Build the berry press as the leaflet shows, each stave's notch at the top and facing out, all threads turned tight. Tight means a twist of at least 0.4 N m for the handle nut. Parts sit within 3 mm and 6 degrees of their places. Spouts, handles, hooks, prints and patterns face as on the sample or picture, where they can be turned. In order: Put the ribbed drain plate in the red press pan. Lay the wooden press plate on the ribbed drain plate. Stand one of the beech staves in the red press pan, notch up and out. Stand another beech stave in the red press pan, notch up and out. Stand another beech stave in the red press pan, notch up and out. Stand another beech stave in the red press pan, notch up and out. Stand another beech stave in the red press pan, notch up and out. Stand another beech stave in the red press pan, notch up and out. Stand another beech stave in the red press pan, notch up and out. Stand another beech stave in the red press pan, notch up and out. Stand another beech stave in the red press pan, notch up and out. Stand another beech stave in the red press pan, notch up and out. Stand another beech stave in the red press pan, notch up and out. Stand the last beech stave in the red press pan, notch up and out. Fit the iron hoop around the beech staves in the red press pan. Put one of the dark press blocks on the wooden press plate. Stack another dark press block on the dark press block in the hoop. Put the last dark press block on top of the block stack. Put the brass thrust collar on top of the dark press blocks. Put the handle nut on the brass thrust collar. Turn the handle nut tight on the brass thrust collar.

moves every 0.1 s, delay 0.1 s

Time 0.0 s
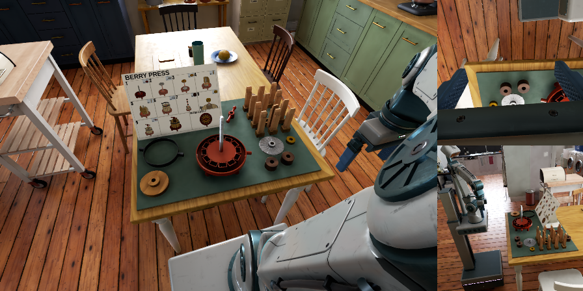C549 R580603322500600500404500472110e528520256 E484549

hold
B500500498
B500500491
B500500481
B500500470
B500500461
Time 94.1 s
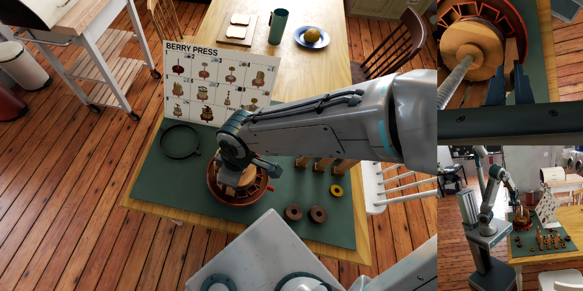C560 R506642300501600500462500407010e554522259 E552561

R500511500
R500505500
hold
hold
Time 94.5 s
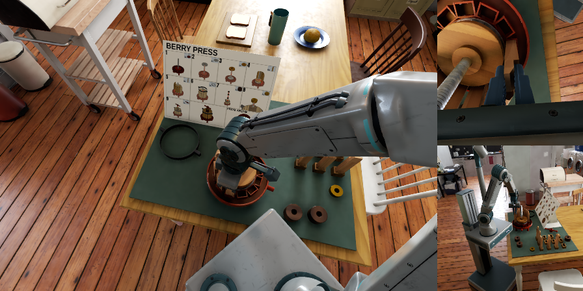C560 R506646300501600500462500407010e554524263 E552561

R501502500500500500514
hold
hold
hold
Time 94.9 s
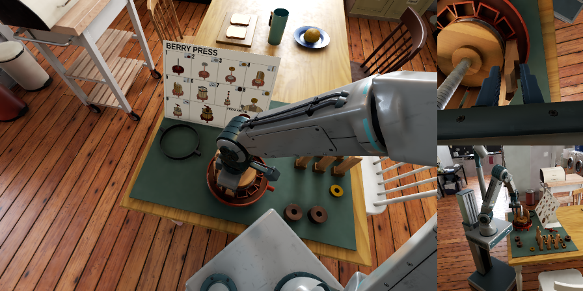C561 R506646300501600500462500407024e554524263 E552561

R501495500
R501484500
R505476502
R514476506
R527481513500499500500
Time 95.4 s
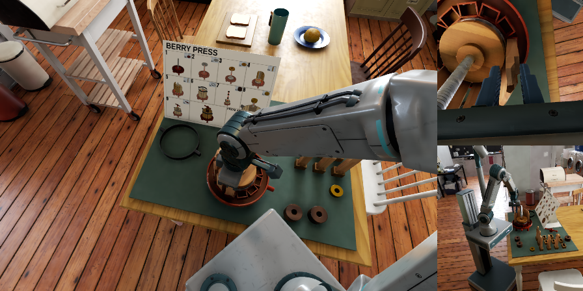C560 R507641300501600500462500407024e555522258 E552561

R540485519500498500500
R547488522500497501500
R551491523
R552495524500498500500
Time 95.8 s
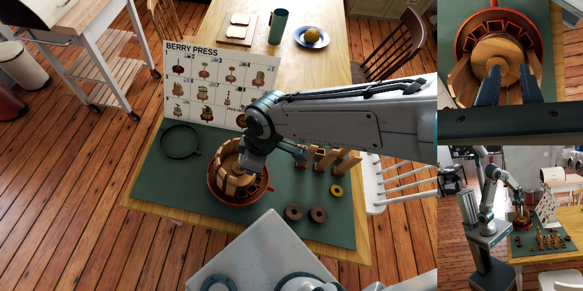C560 R521634307501600500465500406024e560520251 E552561

R552499524501498500500
R551504524501498500500
R551508523501498500500
R550513523500498499500
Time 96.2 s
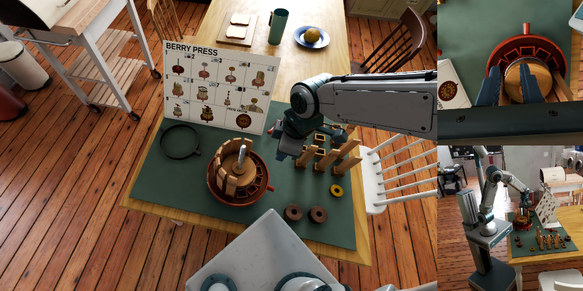C560 R542633317500600500467500406024e569522251 E552561

R550517523500498499500e534519516
R548519522500498500500
R546520521501498500500
R537519517
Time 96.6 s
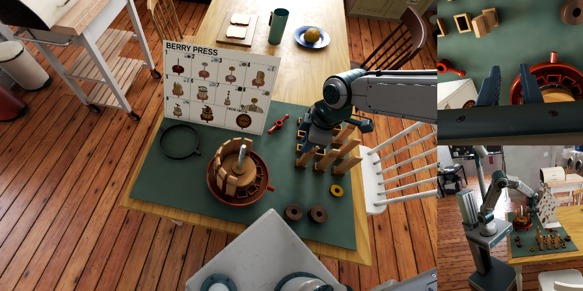C561 R562639326500600499470499405024e583530257 E552561

R524516512
R512511506
R505505502
R501501500500500500500
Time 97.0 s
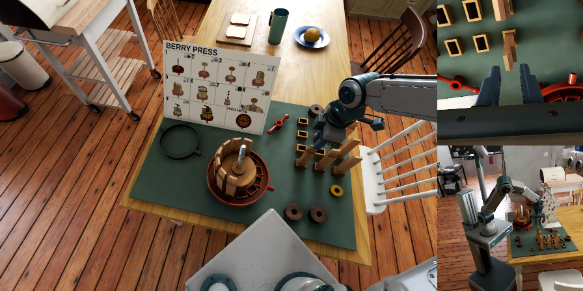C561 R573646331500600500472500404024e590535262 E552561

hold
hold
R500506500500497499500
R500513500499494498500
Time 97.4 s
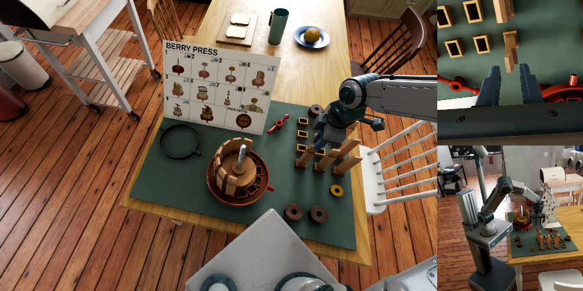C561 R574646331500600500472500404024e590536262 E552561

R500520500499494499500
R499523500
R500521500
R500516500
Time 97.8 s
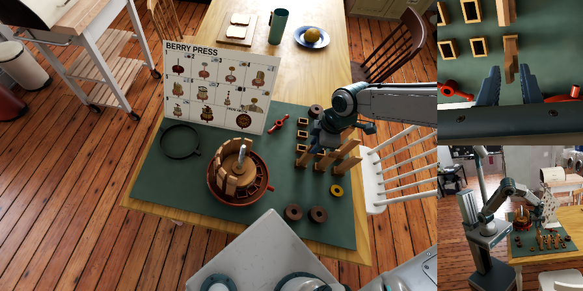C561 R574654331501600499478499402024e592539266 E552561

R500509500
hold
hold
R500499500500500499476
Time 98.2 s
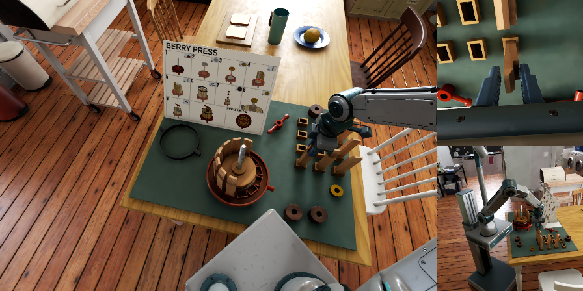C561 R574658331501600499478499402024e593541269 E552561

hold
hold
hold
R500499500
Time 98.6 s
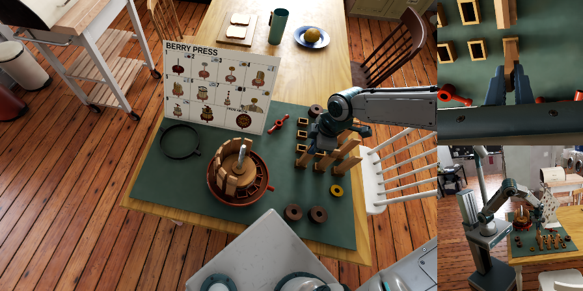C561 R574657331502600499478500402010e592541269 E552561

R500488500
R500476500
R499468499
R497468496500499501500
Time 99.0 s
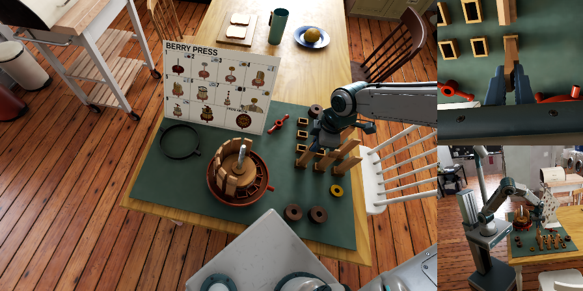C561 R574651331502600499478500402010e591539266 E552561

R489474483500496501500
R480481469500493500500e486479472
R470486459500492500500
R463489457500492500500
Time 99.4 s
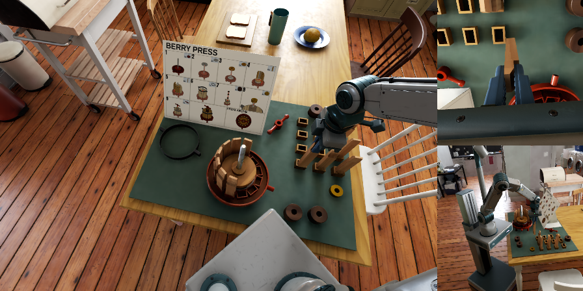C560 R568642323502600500484500401010e587531257 E552561

R456491461500492500500
R450491468499492500500
R446491475499491501500
R443491480499491501500
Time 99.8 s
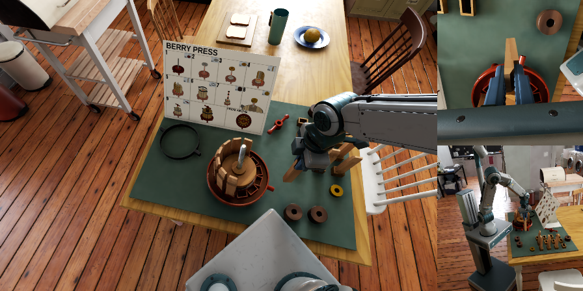C560 R550638308502600500495500400010e574522247 E552561

R442491483500491501500
R441492486500491501500
R445494487500491501500
R452496489499493501500
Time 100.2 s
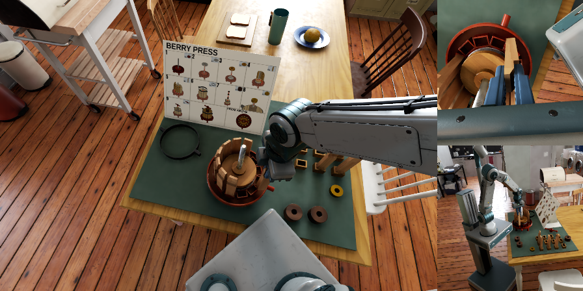C560 R527635301502600500508500400010e563519245 E552561

R468502493500496500500
R483507497500498500500
R494507499
hold
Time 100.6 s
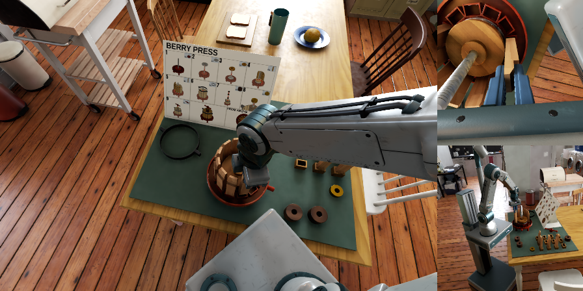C561 R515636299502600500514500401010e559520249 E552561

hold
hold
R501501499
R501503499
R501506499
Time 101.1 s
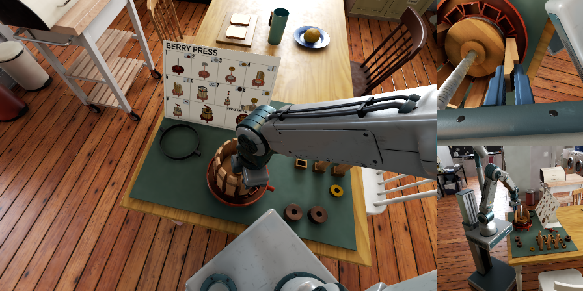C561 R515636299502600500514500401010e560520250 E552561

R500510499
R500516499
R500520500
R501518500
